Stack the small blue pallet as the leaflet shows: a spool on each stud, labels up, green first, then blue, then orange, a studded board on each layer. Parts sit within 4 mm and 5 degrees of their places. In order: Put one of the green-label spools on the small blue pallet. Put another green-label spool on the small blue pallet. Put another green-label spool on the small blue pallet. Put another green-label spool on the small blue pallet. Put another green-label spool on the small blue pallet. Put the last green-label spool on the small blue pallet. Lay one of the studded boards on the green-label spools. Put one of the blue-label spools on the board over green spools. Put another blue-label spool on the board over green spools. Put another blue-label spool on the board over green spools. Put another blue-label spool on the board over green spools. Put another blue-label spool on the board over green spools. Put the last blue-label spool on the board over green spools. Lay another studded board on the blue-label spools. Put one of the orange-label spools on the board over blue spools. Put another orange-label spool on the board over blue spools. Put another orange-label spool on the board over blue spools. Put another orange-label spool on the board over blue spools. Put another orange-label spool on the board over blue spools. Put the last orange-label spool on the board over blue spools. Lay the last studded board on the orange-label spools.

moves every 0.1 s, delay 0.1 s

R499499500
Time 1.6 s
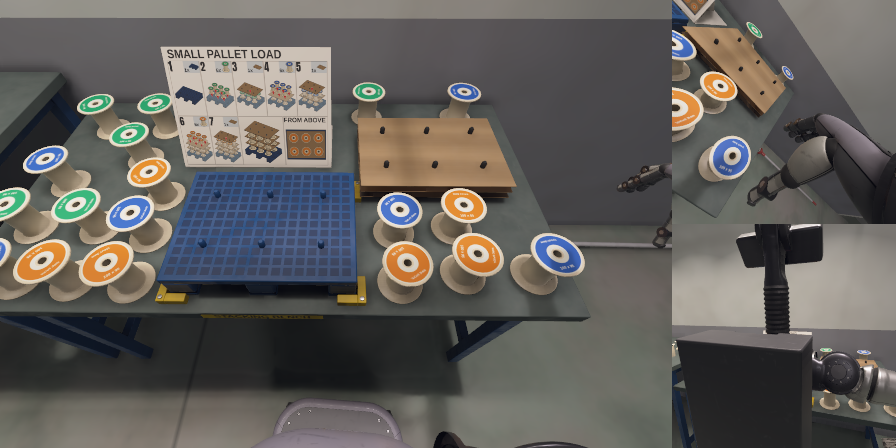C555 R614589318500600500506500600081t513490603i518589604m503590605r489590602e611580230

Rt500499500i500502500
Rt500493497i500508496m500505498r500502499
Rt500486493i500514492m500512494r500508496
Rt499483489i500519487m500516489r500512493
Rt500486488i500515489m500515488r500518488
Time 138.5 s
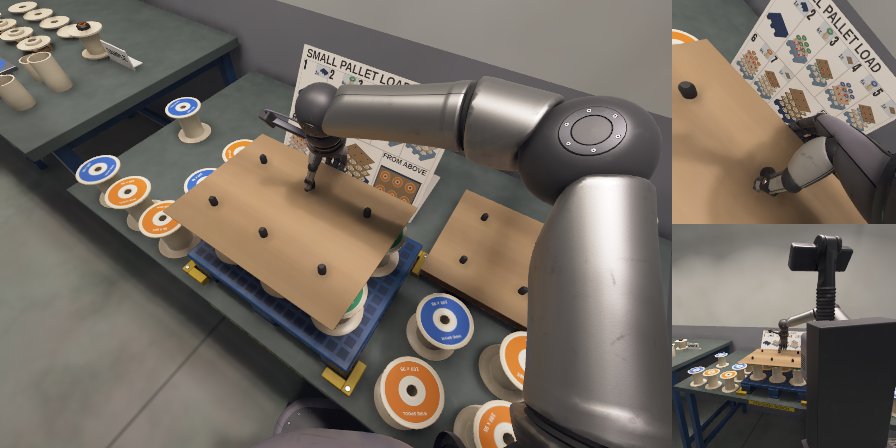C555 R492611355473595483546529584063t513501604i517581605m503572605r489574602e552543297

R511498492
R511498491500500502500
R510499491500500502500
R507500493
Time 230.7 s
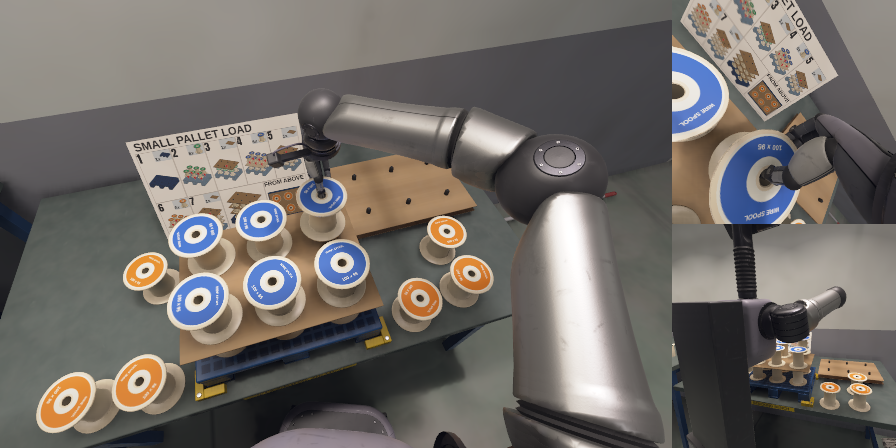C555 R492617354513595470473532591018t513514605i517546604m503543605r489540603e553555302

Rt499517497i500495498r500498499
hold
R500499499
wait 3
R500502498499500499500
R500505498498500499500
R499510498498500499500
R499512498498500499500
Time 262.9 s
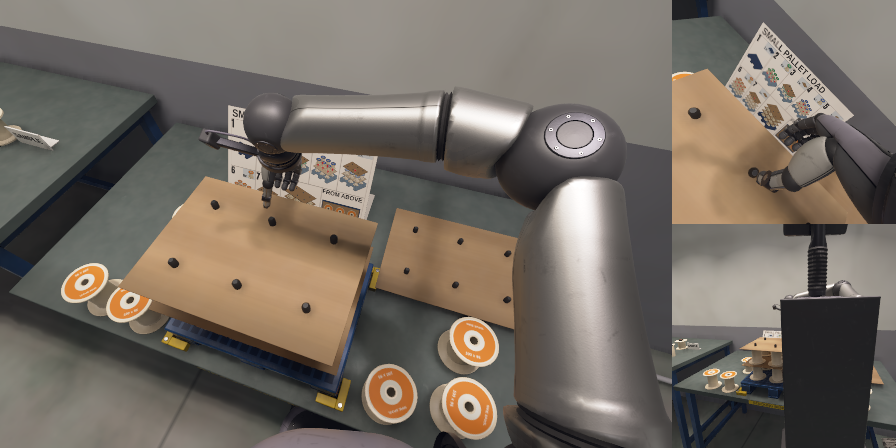C555 R473606341474594477521529593049t513508604i518570606m504571606r489572602e548545299

B493538458
B492547448
B492554440
B492559434
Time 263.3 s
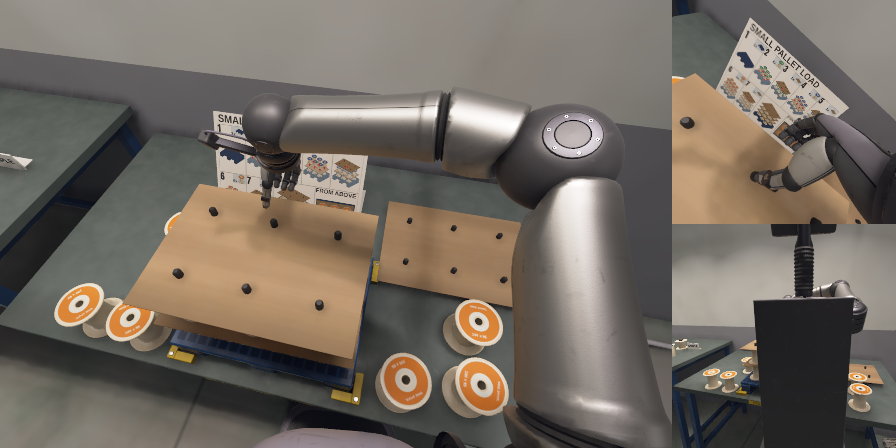C555 R472606341474594477521529593051t513508604i518571605m504572605r489572602e546545298

B491563430
B491564428
B491564429
B491561432
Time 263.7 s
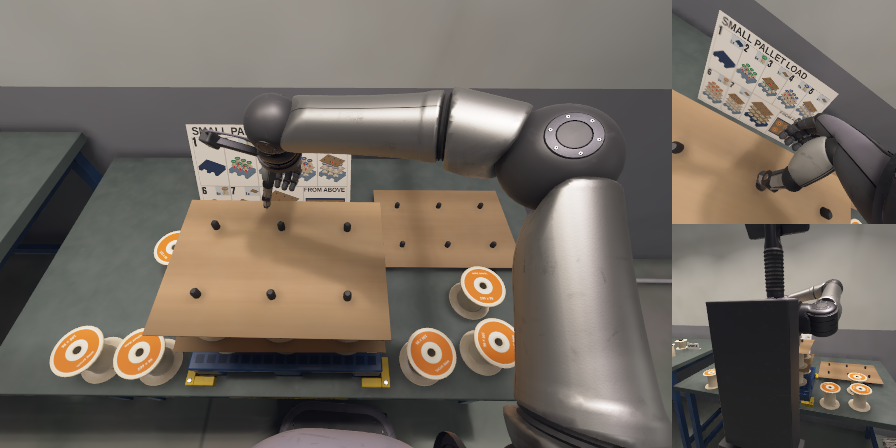C555 R473606341474594477521529593051t513508604i518571605m504572606r489572602e549546299

B492557437
B493550444
B493542453
B494532464
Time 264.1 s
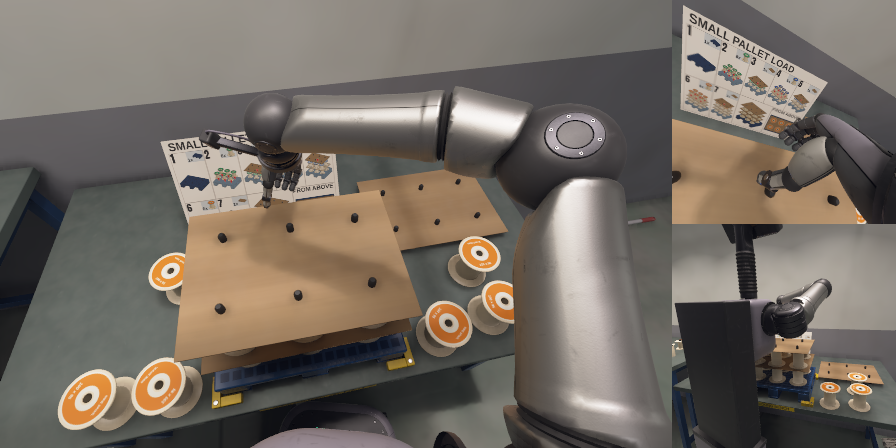C555 R473606341474594477521528593051t513508604i518571605m504572606r489572602e549546300

B496521476
B498510488
hold
hold
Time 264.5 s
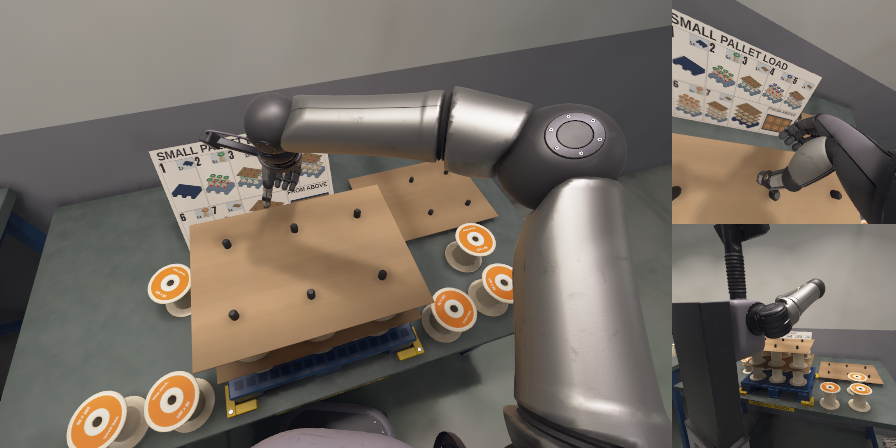C555 R473606341474594477521528593051t513508604i518571605m504572606r489572602e550545300

hold
hold
hold
hold
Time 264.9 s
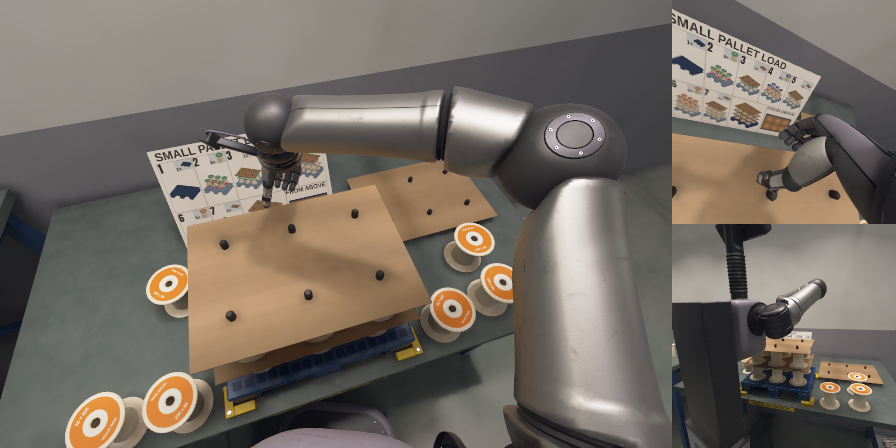C555 R473606341474594477521529593051t513508604i518571605m504572606r489572602e548545299

hold
R506495500500499500500
R513491502
R527490504500497499500
